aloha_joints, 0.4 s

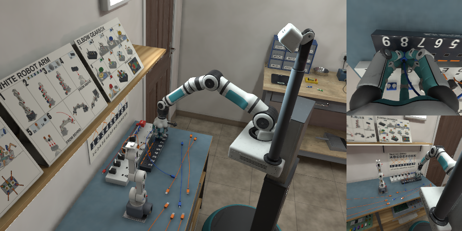R joints -4 61 74 6 41 -57, 722 59 63, 8 7 -99, 55 83 10, 11, tips 0 -16 146, 15 -3 146, 7 10 147, -7 10 147, -14 -3 147. Torso joints 726. Base. Camera -232 1455 1289, 44 -72 -53, -84 -54 5
[-0.062, 1.064, 1.286, 0.107, 0.712, -1.003, 0.07, 0.000, -0.016, 0.146, 0.015, -0.003, 0.146, 0.007, 0.010, 0.147, -0.007, 0.010, 0.147, -0.014, -0.003, 0.147, 0.726, 0.000, 0.000, 0.000]

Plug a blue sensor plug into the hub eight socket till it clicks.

[-0.063, 1.064, 1.282, 0.104, 0.720, -1.000, 0.19, 0.000, -0.027, 0.146, 0.025, -0.007, 0.146, 0.014, 0.019, 0.146, -0.014, 0.019, 0.146, -0.025, -0.008, 0.146, 0.727, 0.000, 0.000, 0.000]
